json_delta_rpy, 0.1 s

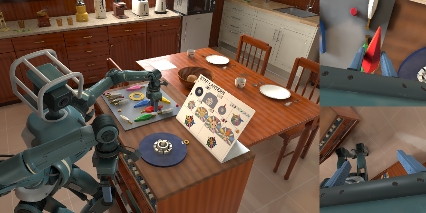R 330 -349 280, 0 0 -100, 0 -100 0, 110. L 441 361 85, 0 1 -100, 47 -88 -1, 37. Base. Camera 470 -877 911, 0 83 -55, 100 1 2

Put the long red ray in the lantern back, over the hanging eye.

{"left": {"position": {"x": 14.1, "y": -19.1, "z": 0.1}, "rotation": {"roll": 0.1, "pitch": -0.1, "yaw": -0.3}, "grip": 0.00}}
